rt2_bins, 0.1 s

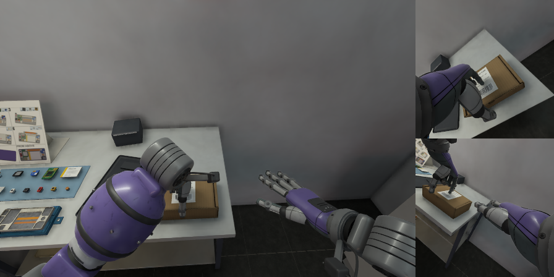R 415 -171 103, 16 22 -96, 94 26 22, 49, tips 69 88 87, 34 146 93, 6 157 98, -23 148 93. L 479 67 83, -21 2 -98, -98 -8 21, 48, tips 15 -5 124, 15 -93 125, 7 -43 74, -10 -40 66. Base. Camera 189 0 548, 76 0 -65, 0 -100 0

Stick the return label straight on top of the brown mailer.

0 128 128 128 128 128 128 125 128 128 128 128 128 128 128 128 128 128 128 128 128 128 127 128 128 128 134 128 128 128 128 128 128 128 128 128 128 128 128 128 128 128
